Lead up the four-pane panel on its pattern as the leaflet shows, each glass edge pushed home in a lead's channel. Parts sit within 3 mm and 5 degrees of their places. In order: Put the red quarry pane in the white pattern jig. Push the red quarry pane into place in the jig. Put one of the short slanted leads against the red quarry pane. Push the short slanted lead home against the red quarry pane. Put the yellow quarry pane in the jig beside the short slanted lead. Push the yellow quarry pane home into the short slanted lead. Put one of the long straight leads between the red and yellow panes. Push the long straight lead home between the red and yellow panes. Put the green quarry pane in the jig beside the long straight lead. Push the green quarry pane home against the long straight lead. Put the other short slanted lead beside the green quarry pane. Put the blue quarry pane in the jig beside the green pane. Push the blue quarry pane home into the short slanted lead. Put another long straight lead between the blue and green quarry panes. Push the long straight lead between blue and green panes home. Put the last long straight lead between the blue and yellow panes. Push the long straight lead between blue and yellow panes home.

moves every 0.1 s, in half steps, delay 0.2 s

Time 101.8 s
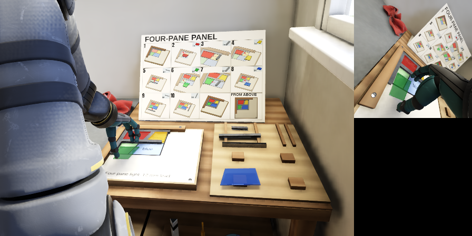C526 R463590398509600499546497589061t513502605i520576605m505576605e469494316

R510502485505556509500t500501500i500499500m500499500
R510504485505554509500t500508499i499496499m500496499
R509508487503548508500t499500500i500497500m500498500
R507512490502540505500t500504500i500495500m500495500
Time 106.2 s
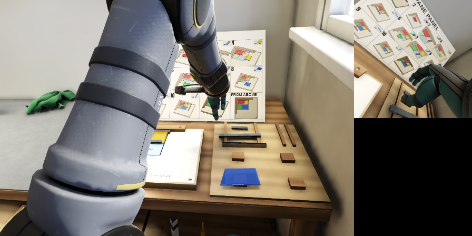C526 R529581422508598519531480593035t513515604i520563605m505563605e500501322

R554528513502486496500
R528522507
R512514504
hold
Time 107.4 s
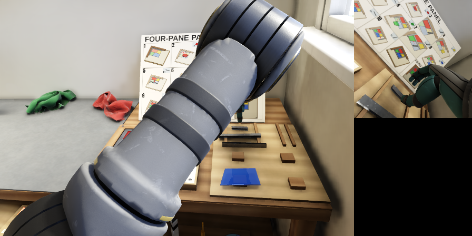C526 R543586426509597521518478596035t513515604i520563605m505563605e521515320

Rt499481500i496520500m499477475
Rt500478498i495521497m500479463
Rt501483498i495514497
Rm501496485
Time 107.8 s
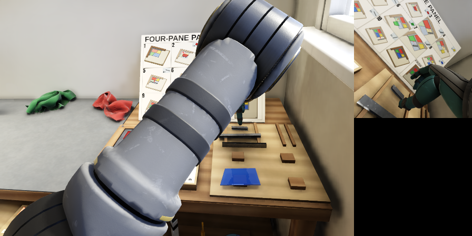C526 R543586426509597521518478596045t512503605i517579606m504543588e521515320

Rm500498494
Rm500500496
hold
Rt500502501i500493502
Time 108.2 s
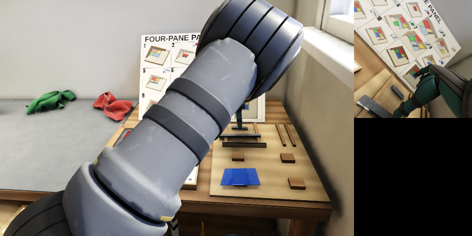C526 R543586426509597521518478596060t513490603i513589604m505536565e521515320

R502502501497500501500t500507501i500487495
R503506504495500502500t500510498i500485491
R504510506491500505500t500512494i500488486
R504514506489500504500i500491490
R505516509488500505500i500490495
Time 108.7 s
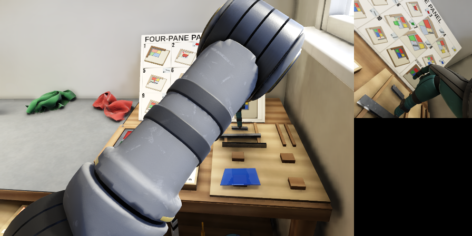C526 R543586426509598520519479596049t513494604i513575601m505537563e521516321

R505520509486502506500t497498492i501490499
R505520512486502506500i501495500
R504522511485502508500t499499487i501495500
R504524511486500506500t499506492i500496500
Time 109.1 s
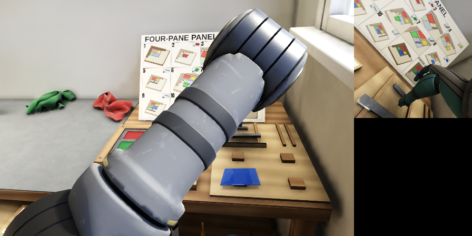C526 R543589427506599513519486597029t514509605i513563591m505537563e523521323

R505526509486500506500t500510495
R505526509488500505500t501511497i500498500
R504524506490500506500t500506499
R503522504494500504500
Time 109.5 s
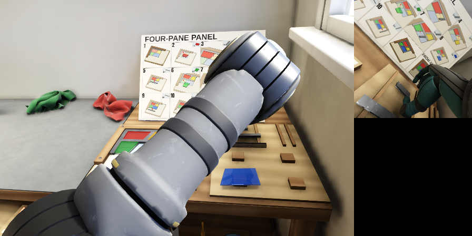C526 R544593429502600505520495598023t513512592i514558591m505537563e523527327

R501520503t500501500
R500520500t501503500
R500518500t501504500
R500516500t500503499i500496499m500500499
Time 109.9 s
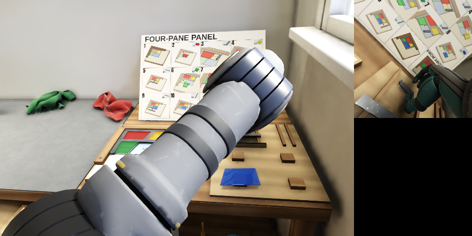C526 R544597430500600500520500598016t513518591i514557591m505537563e523531330

R500514500t500501500i500499500
R500512500t500503499i500497499
R500510500t500500501i500502500
R500508500m500500501
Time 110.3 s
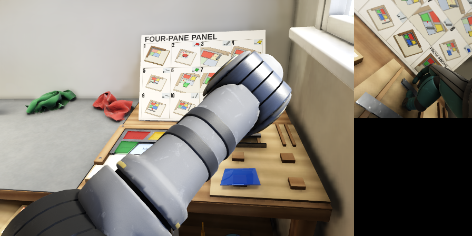C526 R544599430500600500520500598012t514522590i514555591m505537562e523532330

R500506500t500499500
hold
hold
hold
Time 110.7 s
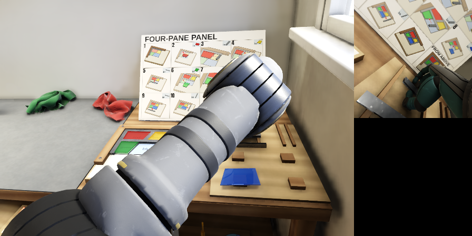C526 R544601430500600500520500598012t514522591i514557591m505536562e523533330

Ri500500501
Rt501502501i500498501
Rt500504500i500496500
Ri500495500
Rt500503500i500495500
Rt500502500i500495500
Ri500495500
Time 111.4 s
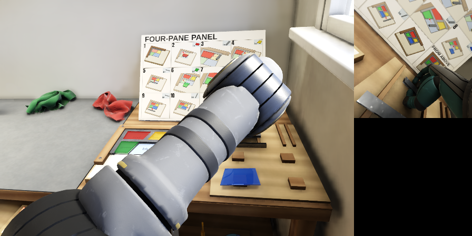C526 R544601430500600500520500598008t514525590i515555591m505537563e523533330

Rt500502500i500495500
Rt500502500i500495500
Rt500499500i500499500
R500504500t500500499i500498499m500500499
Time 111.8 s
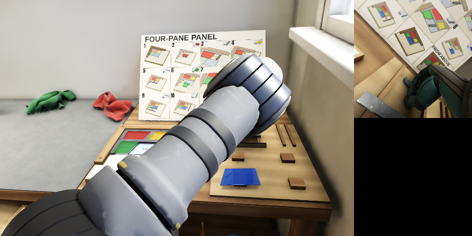C526 R544601430500600500520500598004t514527591i515550592m505536563e523533330

Rt501502498i501497498m500500497
R500506500
R499506497t501504499i501496499m500500497
R499506497t500503499m500500497
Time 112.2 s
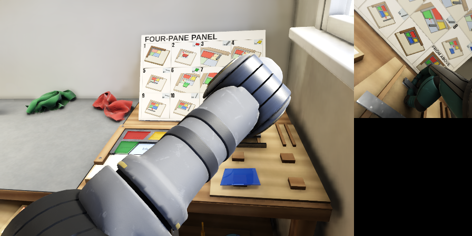C526 R544601430500600500520500598003t514527590i515549591m505537562e523533330

R499508497
R498508499m500500497
R498506499
Rm500500497
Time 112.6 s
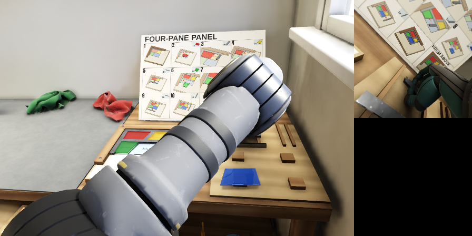C526 R545601430500600501520499598002t515528590i516549591m505537558e523533330

hold
hold
R500500500
R498498499
R498490499
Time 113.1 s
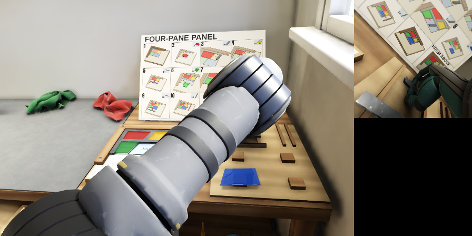C526 R545601430500600501520499598002t515528590i516548591m505537554e523533330

R496482498
R495466497501500498500
R491450496506498496500
R476438490521492488500
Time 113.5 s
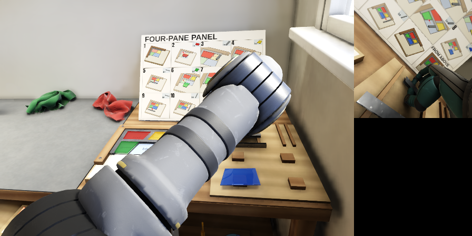C526 R544600430500600500520500598002t515528590i516548592m505537554e523533330

R460434482538484481500
R439442474548474475500
R426452465552464472500
R410458460543454472500
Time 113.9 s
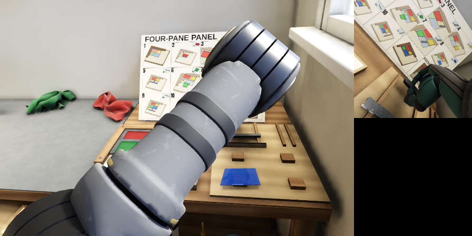C526 R540590429507599514515485598002t515528590i516548592m505537554e523523325

R397462456532444476500
R384468454515438478500e482456455
R377476455502432479500e500472455
R372484457495428479500e491476469
